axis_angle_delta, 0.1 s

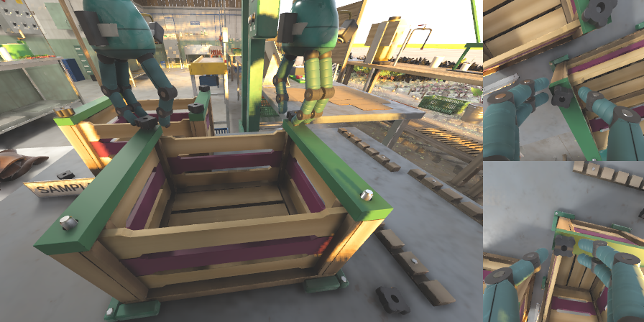R 500 -24 194, 0 0 -100, -84 -54 0, 40, tips 0 -30 145, 12 28 147, -12 27 146. L 435 224 192, 1 0 -100, -15 -99 0, 40, tips 0 29 146, 12 -28 147, -12 -28 146. Base. Head 10 36. Camera 194 16 296, 79 14 -59, 18 -98 0

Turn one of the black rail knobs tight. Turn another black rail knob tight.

right position: -0.3 -0.2 0.0; rotation: 0.00 -0.02 1.00 28.5; thumb: 0.0 0.0 0.0; index: 0.0 0.0 0.0; middle: 0.0 0.0 0.0
left position: 0.0 0.3 0.0; rotation: 0.00 0.00 1.00 27.5; gripper: 4.0; thumb: 0.0 0.1 0.0; index: 0.0 0.0 0.0; middle: 0.0 0.0 0.0
